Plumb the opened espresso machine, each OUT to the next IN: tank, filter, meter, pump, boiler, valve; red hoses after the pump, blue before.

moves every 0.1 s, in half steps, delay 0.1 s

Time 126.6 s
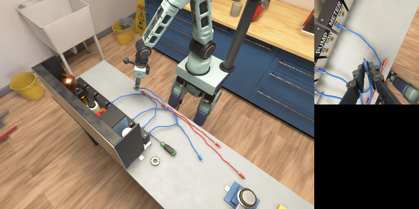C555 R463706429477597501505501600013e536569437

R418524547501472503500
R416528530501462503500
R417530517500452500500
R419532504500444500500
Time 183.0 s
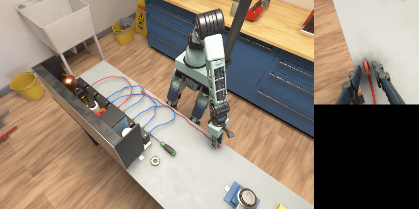C555 R577736346518596481427500431032e545593401

hold
hold
hold
hold
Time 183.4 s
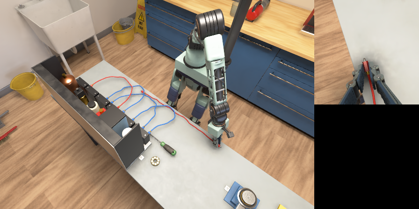C555 R577736346518597481427500431014e545593401

hold
hold
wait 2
R501492498
R499480497
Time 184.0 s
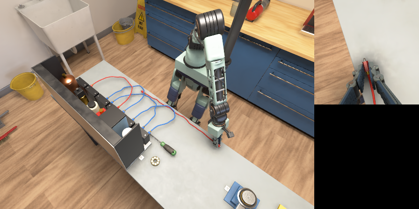C555 R577736346518596481427500431013e545593401

R498462496498500499500
R495446493
R492428486498500496500
R490412478494502494500
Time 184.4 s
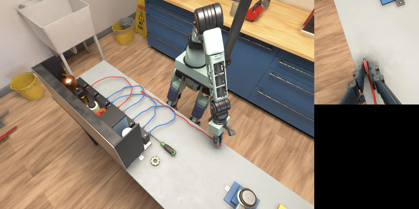C555 R577728346518596480427499431013e543589406

R487406474494502494500
R486402471495502493500
R485402470493502492500
R483400469492502493500
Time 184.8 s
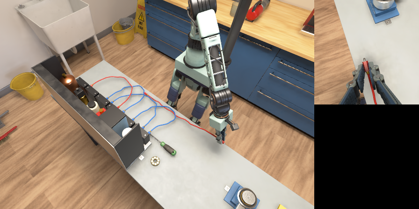C555 R574708340522595476426499432013e538582418

R483400469492502493500
R483402469492502493500
R478400469492506493500
R476402470492512493500
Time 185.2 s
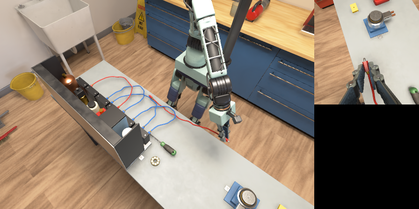C555 R570683333526591469425499434013e536575431

R470404471492518493500
R463408472494522494500
R459406472494524494500
R460408473493524496500
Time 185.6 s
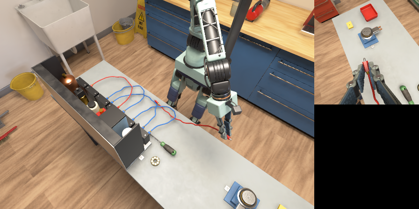C555 R564665328526589462417499444013e538572437

R459408472493526496500
R459404472492528498500
R459408472492526498500
R459406472492526498500
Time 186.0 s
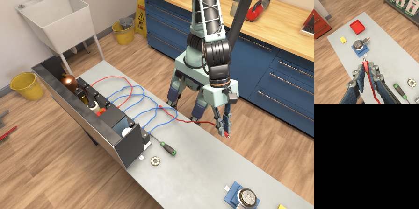C555 R555644322520586453408500460013e541570442

R458406473492526498500
R458408473492528498500
R459406474491526499500
R459410474491526499500
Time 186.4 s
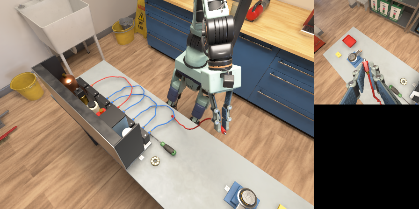C555 R546624317512583445402500480013e543569443

R464418475491524499500
R467430477493520500500
R477448484496514500500
R484470491497510501500
